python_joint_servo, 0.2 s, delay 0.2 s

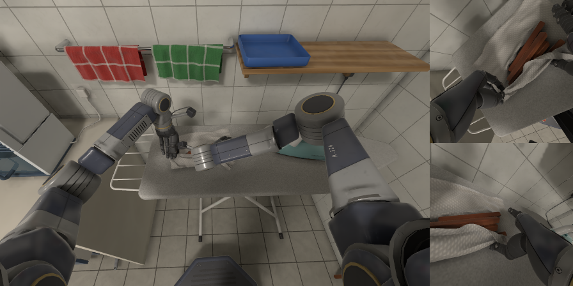R joints 6 84 -119 85 -135 83 -55, 523 -48 899, 11 -6 -99, 87 -49 12, 96, tips 25 27 124, 26 142 99, 4 149 106, -17 142 100, -37 122 87. L joints 22 63 -64 67 55 -101 35, 514 128 943, -62 0 -79, -79 0 62, 0, tips 16 -56 120, 21 -68 125, 5 -40 122, -13 -53 122, -28 -55 109. Torso joints 637. Base. Camera 112 -4 1494, 64 -4 -77, -7 -100 0
right.servo_j([0.098, 1.468, -2.073, 1.489, -2.354, 1.445, -0.960])
right.gripper.move(0.096)
right.move_thumb(0.025, 0.027, 0.124)
right.move_index(0.026, 0.142, 0.099)
right.move_middle(0.004, 0.149, 0.106)
right.move_ring(-0.017, 0.142, 0.100)
right.move_little(-0.037, 0.122, 0.087)
left.servo_j([0.384, 1.097, -1.117, 1.167, 0.960, -1.761, 0.617])
left.gripper.move(0.000)
left.move_thumb(0.016, -0.056, 0.120)
left.move_index(0.021, -0.068, 0.125)
left.move_middle(0.005, -0.040, 0.122)
left.move_ring(-0.013, -0.053, 0.122)
left.move_little(-0.028, -0.055, 0.109)
torso.move(0.637)
base.move(0.000, 0.000, 0.000)

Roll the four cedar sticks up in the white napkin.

right.servo_j([0.161, 1.489, -2.073, 1.529, -2.381, 1.403, -1.016])
right.move_thumb(0.023, 0.023, 0.126)
right.move_index(0.026, 0.143, 0.098)
left.servo_j([0.389, 1.107, -1.137, 1.166, 0.978, -1.751, 0.624])
left.move_thumb(0.018, -0.071, 0.111)
left.move_index(0.020, -0.055, 0.122)
left.move_middle(0.005, -0.040, 0.121)
left.move_little(-0.028, -0.054, 0.109)
